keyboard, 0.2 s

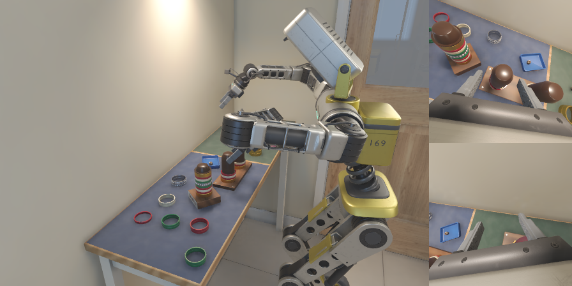R 24 445 1464, -67 74 4, 5 -1 100, 76. L 52 516 1027, -64 74 18, 27 0 96, 76. Base. Camera 640, -1 41 91, 100 3 0

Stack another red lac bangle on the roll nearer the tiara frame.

L> a6 r32 s24 e1
